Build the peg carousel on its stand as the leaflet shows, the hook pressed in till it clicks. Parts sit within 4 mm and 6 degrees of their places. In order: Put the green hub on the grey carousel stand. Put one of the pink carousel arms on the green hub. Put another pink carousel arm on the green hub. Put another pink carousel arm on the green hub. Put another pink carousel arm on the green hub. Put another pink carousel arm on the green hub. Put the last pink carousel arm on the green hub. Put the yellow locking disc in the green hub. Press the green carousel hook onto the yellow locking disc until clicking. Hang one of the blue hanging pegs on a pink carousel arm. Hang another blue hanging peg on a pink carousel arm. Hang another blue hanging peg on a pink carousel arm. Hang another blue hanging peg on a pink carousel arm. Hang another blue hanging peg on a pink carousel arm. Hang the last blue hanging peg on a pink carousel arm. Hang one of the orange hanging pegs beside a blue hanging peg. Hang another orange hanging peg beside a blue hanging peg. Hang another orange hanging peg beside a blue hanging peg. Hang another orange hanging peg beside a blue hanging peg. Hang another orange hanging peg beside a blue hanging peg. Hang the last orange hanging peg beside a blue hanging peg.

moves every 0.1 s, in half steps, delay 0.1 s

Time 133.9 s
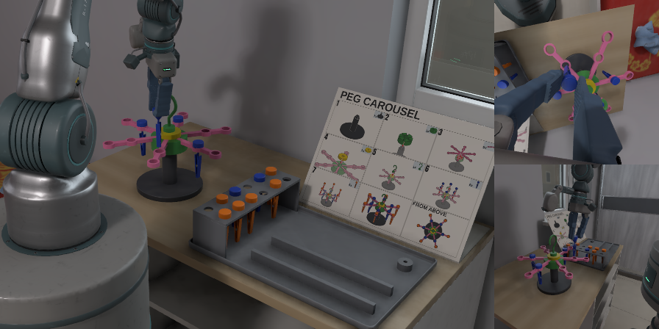C527 R452652623493599515460483590024e436525544

hold
hold
R503498496
hold
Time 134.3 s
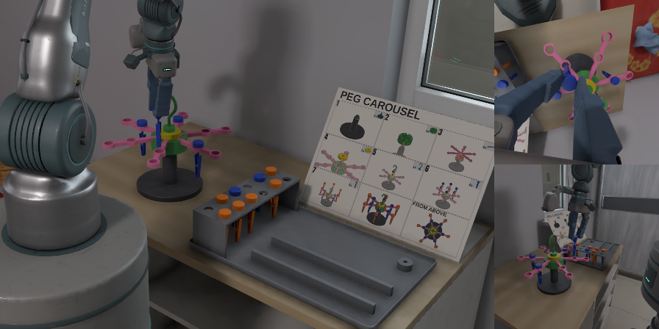C527 R452652623493599516459483590024e436525544

hold
hold
R498512498
R499528496500500498500
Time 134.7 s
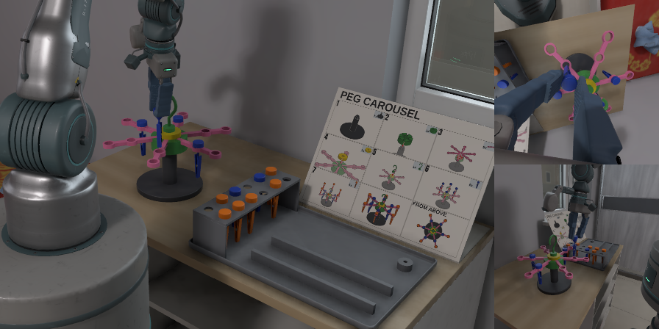C527 R452653623493599516459483590024e436526545

R499548496
R498562498
R500574498
R501572496
